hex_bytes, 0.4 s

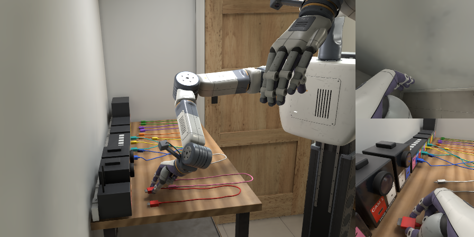R -93 517 900, -56 82 -10, -18 0 98, 5, tips 15 33 124, 18 62 126, 7 44 68, -10 40 60, -21 40 55. L 199 118 546, 0 100 0, 77 0 64, 96, tips 15 12 123, 21 -106 124, 4 -106 125, -13 -107 122, -28 -104 102. Base. Camera 551, -1 29 96, 100 2 0

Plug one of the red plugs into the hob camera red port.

9368278B17D1807845FFF7F678F8327E88688368018017CF80080D7EE7F780A7DD800800800800800800000800800800800800800800800800800800800800800800800800800
